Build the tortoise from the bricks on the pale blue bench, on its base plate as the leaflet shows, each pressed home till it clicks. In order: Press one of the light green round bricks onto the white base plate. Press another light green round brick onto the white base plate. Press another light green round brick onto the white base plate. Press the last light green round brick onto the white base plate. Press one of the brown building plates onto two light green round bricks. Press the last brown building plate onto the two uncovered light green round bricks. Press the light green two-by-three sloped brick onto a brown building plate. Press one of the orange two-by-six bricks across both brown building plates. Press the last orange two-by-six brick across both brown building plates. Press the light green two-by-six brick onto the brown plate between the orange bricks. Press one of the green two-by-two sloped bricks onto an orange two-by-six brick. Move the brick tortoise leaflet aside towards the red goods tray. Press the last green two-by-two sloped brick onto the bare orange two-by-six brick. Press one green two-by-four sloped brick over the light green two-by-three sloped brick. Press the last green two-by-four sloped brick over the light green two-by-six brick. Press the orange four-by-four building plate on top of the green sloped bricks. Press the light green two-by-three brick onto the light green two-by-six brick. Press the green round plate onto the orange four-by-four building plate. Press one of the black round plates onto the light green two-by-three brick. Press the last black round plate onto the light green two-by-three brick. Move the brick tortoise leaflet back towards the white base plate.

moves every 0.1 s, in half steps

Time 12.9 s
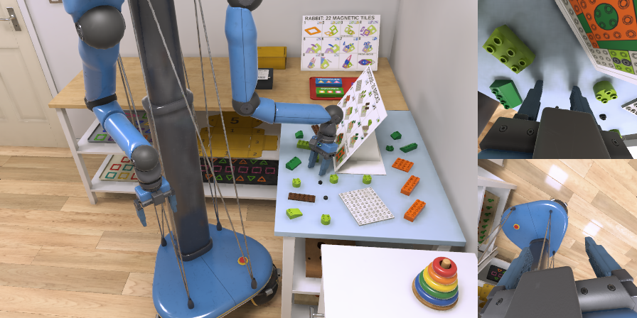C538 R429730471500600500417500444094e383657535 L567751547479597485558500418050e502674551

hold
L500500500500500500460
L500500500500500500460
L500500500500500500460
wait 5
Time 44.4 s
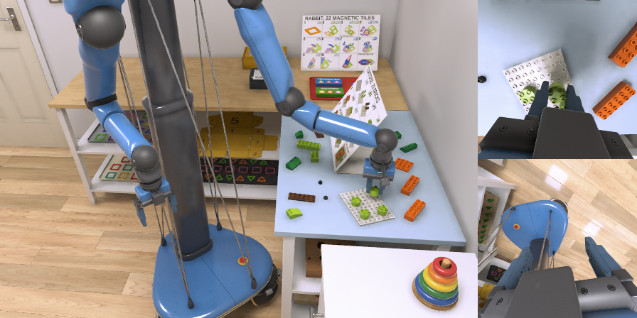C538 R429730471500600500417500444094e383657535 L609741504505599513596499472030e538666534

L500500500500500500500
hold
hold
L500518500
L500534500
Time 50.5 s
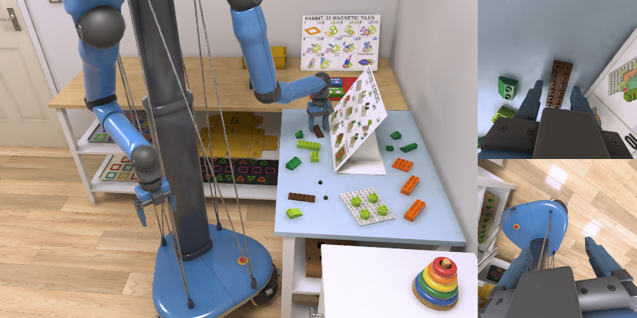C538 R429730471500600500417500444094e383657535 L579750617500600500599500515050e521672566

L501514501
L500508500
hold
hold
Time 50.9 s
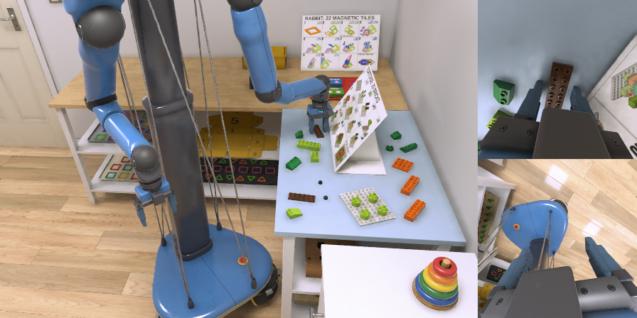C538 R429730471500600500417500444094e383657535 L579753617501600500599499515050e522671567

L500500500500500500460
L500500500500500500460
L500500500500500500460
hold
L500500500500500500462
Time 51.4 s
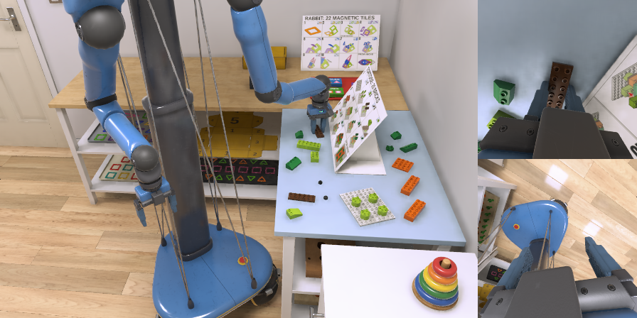C538 R429730471500600500417500444094e383657535 L579753617500600500599500515032e522672567

hold
L500486497
L501458493500502500500
L500444470501510499500
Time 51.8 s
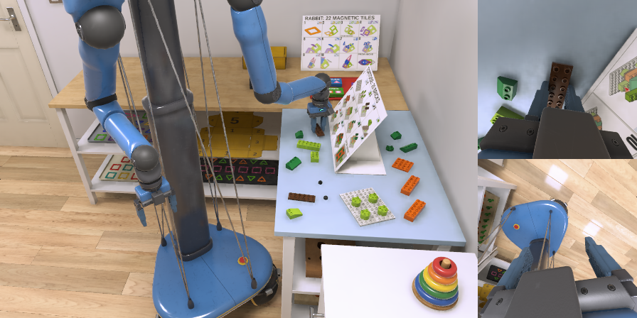C538 R429730471500600500417500444094e383657535 L579751617500600500599500515031e520672565

L499452434500522500500
L498466405499530501500
L498476394500534500500
L497484391499534499500
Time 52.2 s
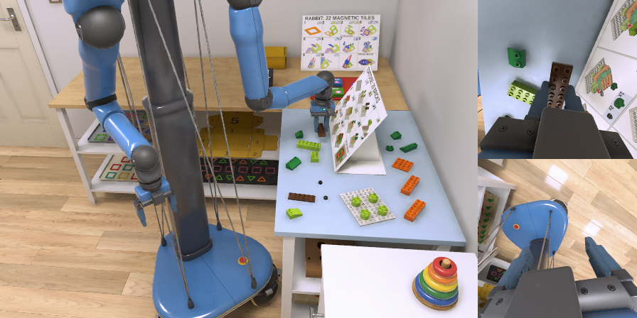C538 R429730471500600500417500444094e383657535 L579740599501600501600499494031e511674556

L497486391497534500500
L498486394499534501500
L498486394500534500500
L499486392497534500500
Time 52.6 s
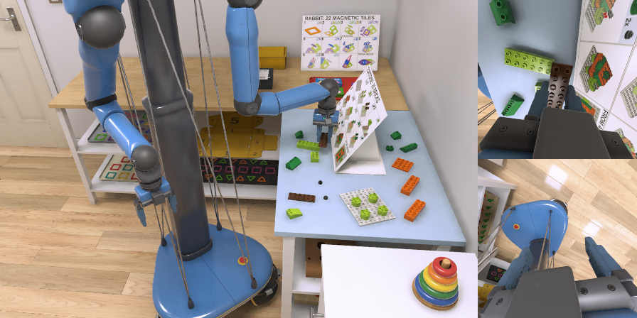C538 R429730471500600500417500444094e383657535 L578737575501600501595500469031e502674551

L499486392497534500500
L499486392497534500500
L497486391499534501500
L499486392500534500500
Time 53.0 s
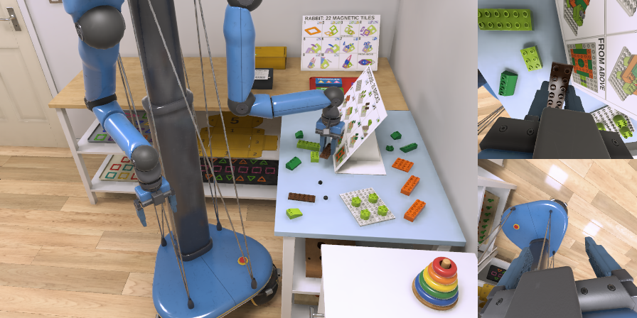C538 R429730471500600500417500444094e383657535 L578734552500600500584500446031e498674551

L499486392499534499500
L499486392497534500500
L500486391499534501500
L507488392499534501500
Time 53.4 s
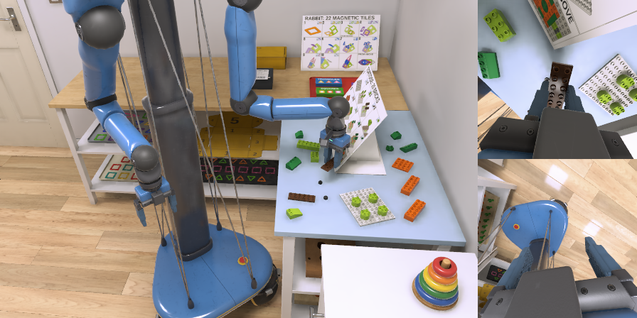C538 R429730471500600500417500444094e383657535 L577731529501600500567500426031e501674552

L517494393497534500500
L533502397497534500500
L550510405499532501500
L563516414500528500500
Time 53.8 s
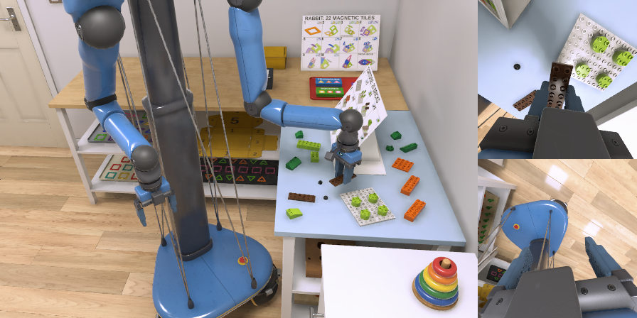C538 R429730471500600500417500444094e383657535 L584731507500600500547500412031e514674546

L574520424499526499500
L575524431499524499500
L571526435500522500500
L559530448500518500500
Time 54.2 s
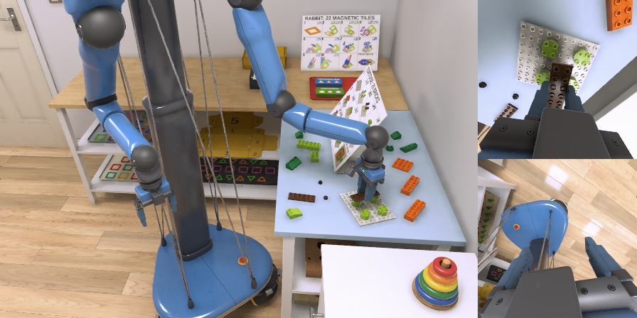C538 R429730471500600500417500444094e383657535 L598736493500600500532500405031e533668533

L540532466499512499500
L519528482499508499500
L507514493
L501504499
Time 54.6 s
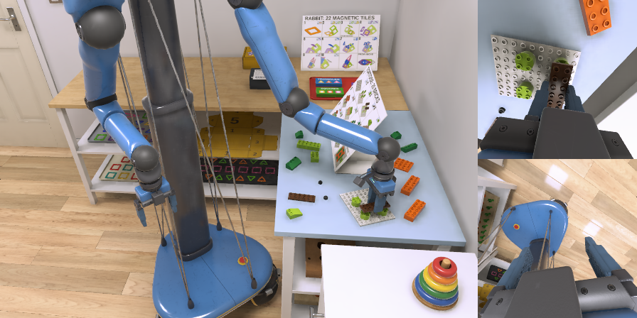C538 R429730471500600500417500444094e383657535 L605742486500600500523500403031e540664528

hold
L501500501
hold
hold
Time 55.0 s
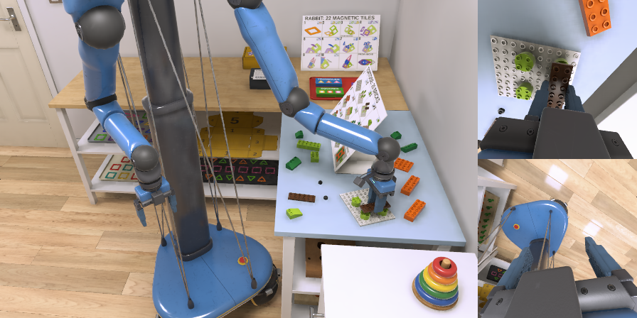C538 R429730471500600500417500444094e383657535 L605743486500600500523500403031e540664528

hold
L499508499
L499516499
L501516499
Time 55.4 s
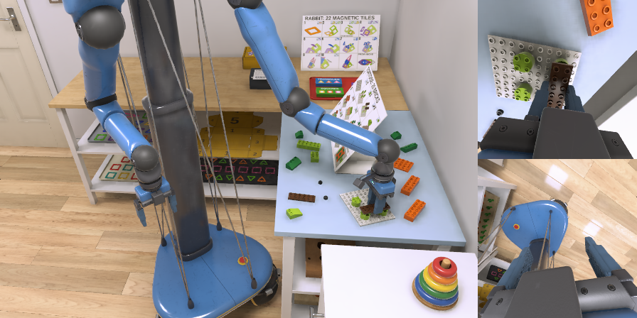C538 R429730471500600500417500444094e383657535 L605744486500600500523500403031e541663528

L501514499
L500522500
L499534501501500501500
L497538503
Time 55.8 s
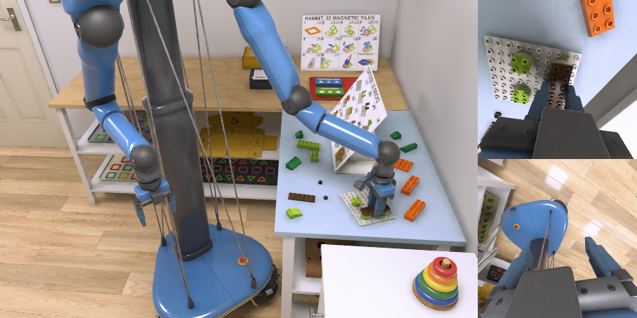C538 R428730472501600500417500444094e383657535 L606746485500600500523500403031e543662526

hold
hold
hold
L499514501
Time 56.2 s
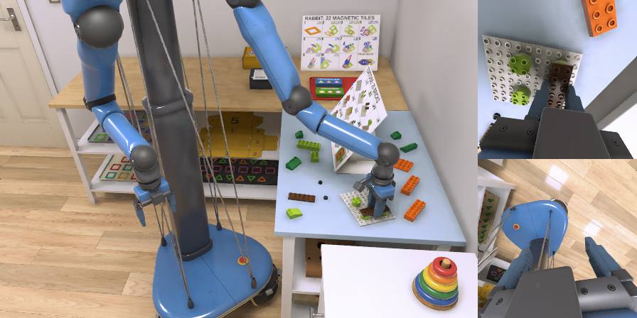C538 R429730472500600500417500444094e383657535 L605747485500600500524500403031e543662526

L499502501499500501510
L499500501499500501508
hold
hold
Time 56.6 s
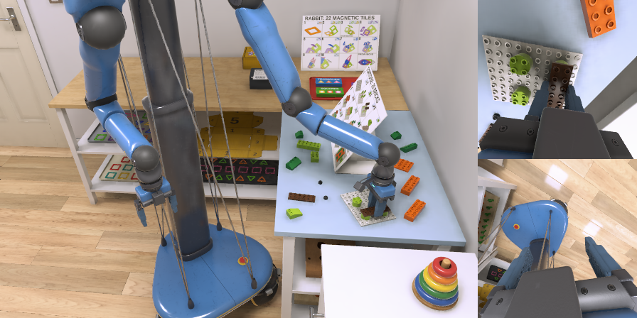C538 R430730471500600500417500444094e384657535 L606747485500600500524500403031e542663527

hold
hold
L500494500
L494474503500502500500
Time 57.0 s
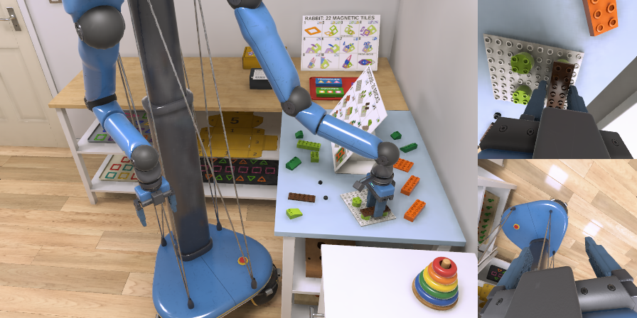C538 R429730471500600500417500444094e383657535 L605747486500600500524500403039e542663527

L482454508500502500511
L451462523500504500500
L421482535500508500500
L405496543500514500500
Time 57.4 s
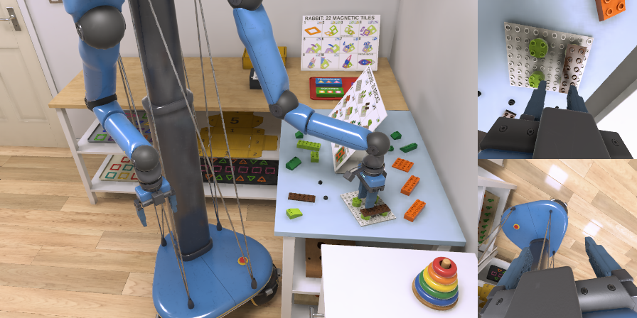C538 R429730471500600500417500444094e383657535 L596739490500600499520499402043e530669534

L403500543500518500500
L403502543500522500500
L404502542501526501500
L404502542501528501500
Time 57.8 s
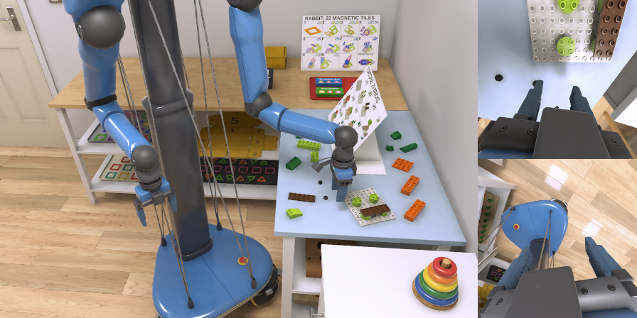C538 R429730471500600500417500444094e383657535 L574739500500600500504500400050e510674547

L402502540500528500500
L407504539500528500500
L415506536501526501500
L435514529501520501500
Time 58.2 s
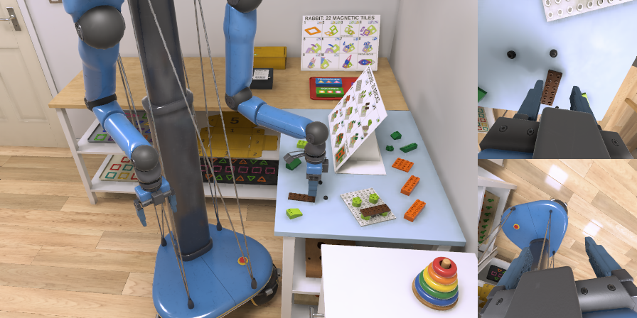C538 R429730471500600500417500444094e383657535 L556740507500600500485500401050e494673560

L457522520500514500500
L478516509
hold
L500500500
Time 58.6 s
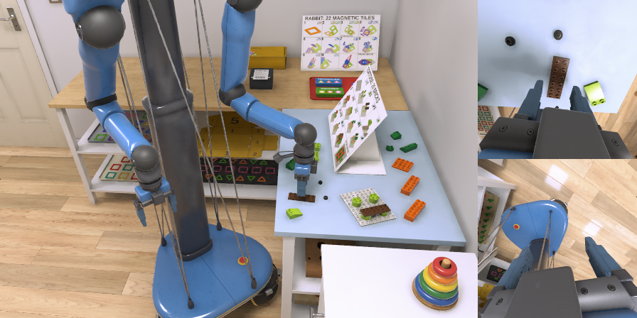C538 R429730471500600500417500444094e383657535 L548743511500600500477500403050e490672565

hold
L500506500
L500528500
L501548501
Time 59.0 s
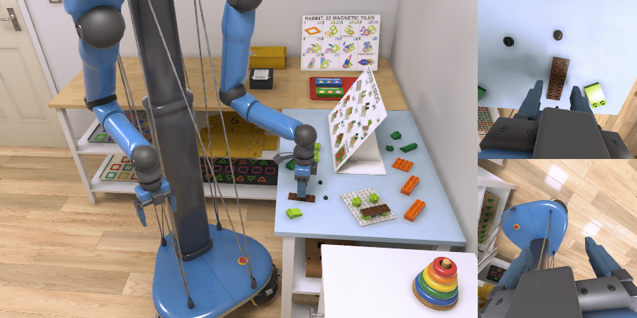C538 R429730471500600500417500444094e383657535 L548745511500600500477500403050e490672564

L501544501
L501528499
L501514499
L500508500
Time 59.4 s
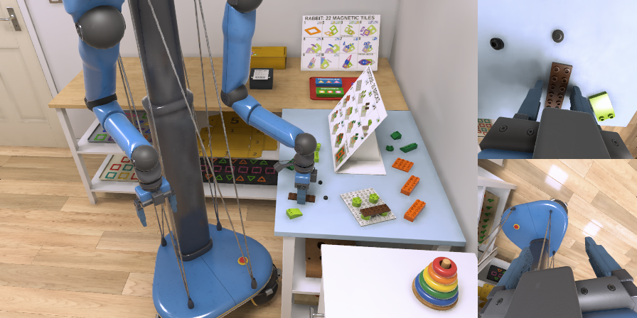C538 R429730471500600500417500444094e383657535 L548752511500600500477500403050e492673563

hold
hold
L500500500500500500460
L500500500500500500460
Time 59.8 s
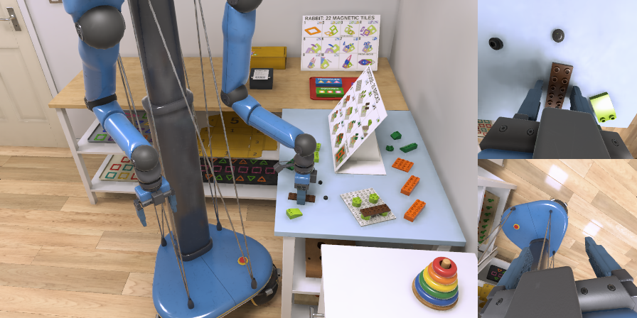C538 R429730471500600500417500444094e383657535 L548753511500600500477500403049e492673563

L500500500500500500460
L500500500500500500460
L500500500500500500469
hold
L500496500
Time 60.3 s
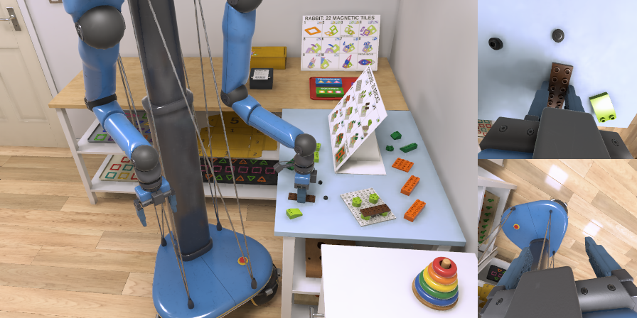C538 R429730471500600500417500444094e383657535 L548753511500600500477500403031e492673563

L503474500
L510452498500498500500
L538450494500490500500
L569460488500482500500
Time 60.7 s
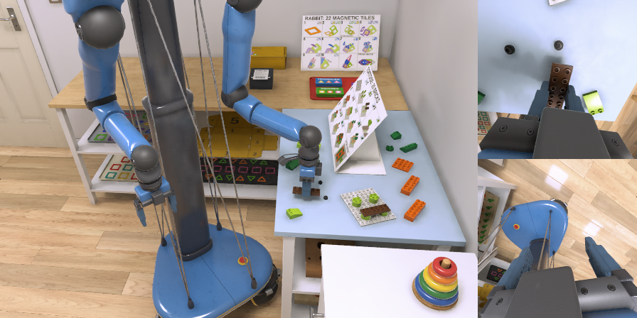C538 R429730471500600500417500444094e383657535 L554744510500600499482500402031e492673562

L590472483501478501500
L596484482501476501500
L596488482500476500500
L594488484500476500500
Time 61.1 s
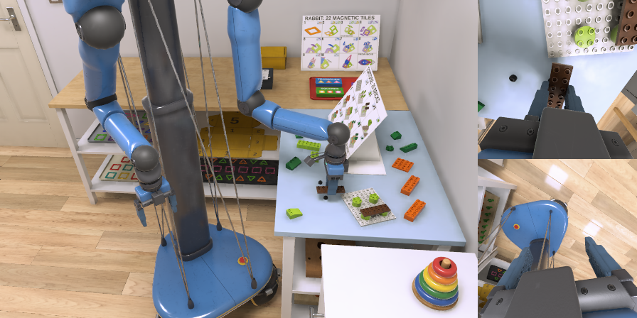C538 R429730471500600500417500444094e383657535 L575740506499600500500500400031e506674550

L594488484499476499500
L593488482500476497500
L590490483501476499500
L582496486500478500500
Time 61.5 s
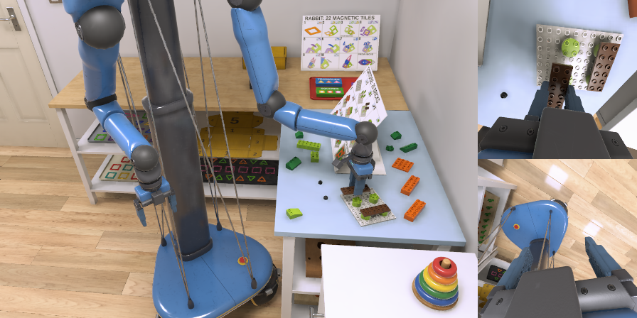C538 R429730471500600500417500444094e383657535 L595738502500600500518500402031e523672541

L559510489500484500500
L534520493500492500500
L515514498499496499500
L504504498
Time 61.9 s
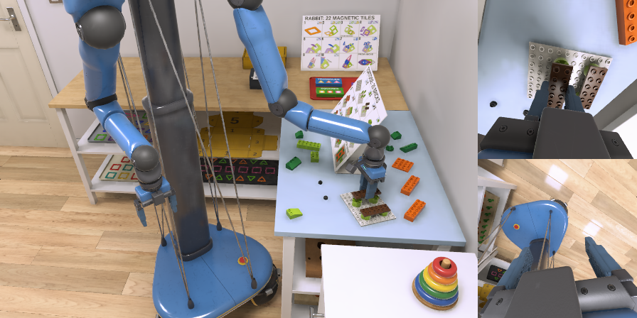C538 R429730471500600500417500444094e383657535 L602741501500600499524499403031e532669537

L500500500
L500500500
hold
hold
